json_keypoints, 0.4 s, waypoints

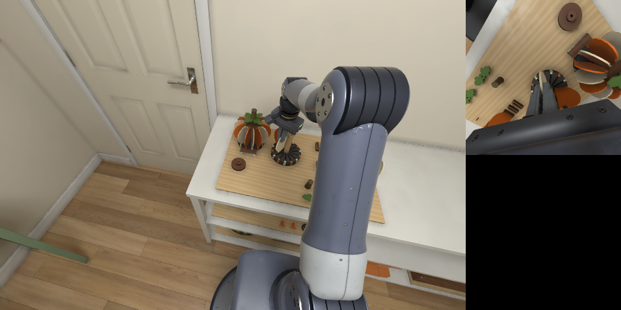R 577 102 1012, 1 0 -100, 51 86 0, 3. Base. Camera 15 171 1588, 60 14 -79, 22 -97 0
{"arm": {"points": [576.2, 102.4, 1132.0, 571.4, 92.1, 1011.9, 583.5, 112.2, 1012.0]}, "base": [0.0, 0.0, 0.000]}

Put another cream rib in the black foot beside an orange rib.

{"arm": {"points": [619.1, 143.0, 1122.0, 610.0, 138.8, 1002.0, 629.1, 146.2, 1002.0]}, "base": [0.0, 0.0, 0.001]}
